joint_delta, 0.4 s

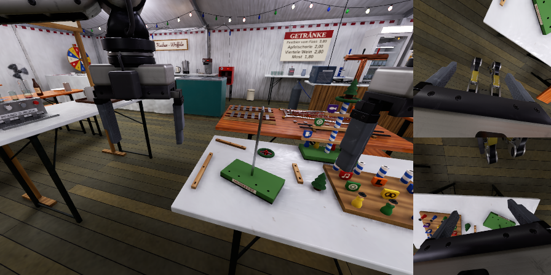R joints 157 56 -121 114 -49 102 -128, 315 -250 353, 0 0 -100, 0 100 0, 110. L joints 135 32 -104 96 -51 98 -118, 385 119 355, 0 0 -100, 0 -100 0, 110. Torso joints 315. Base. Head 2 26. Camera 131 2 479, 90 2 -44, 3 -100 0

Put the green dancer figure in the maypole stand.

R502503500501500503499500 L501500501502501500502500 B602501510
